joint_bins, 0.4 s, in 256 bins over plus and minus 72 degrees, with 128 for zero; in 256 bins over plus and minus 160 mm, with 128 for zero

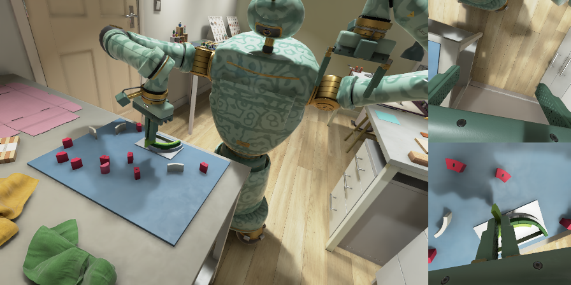R joints 126 51 -98 116 -121 118 39, 505 -240 852, -2 -11 -99, -25 -96 11, 6. L joints 151 53 -72 121 -104 154 -161, 344 227 1077, 0 0 -100, 0 100 0, 110. Torso joints 125. Base. Camera 977 78 1218, -81 -21 -55, -34 93 15

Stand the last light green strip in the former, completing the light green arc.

139 149 120 161 121 133 101 9 128 128 128 128 128 128 128 255 128 128 128 128
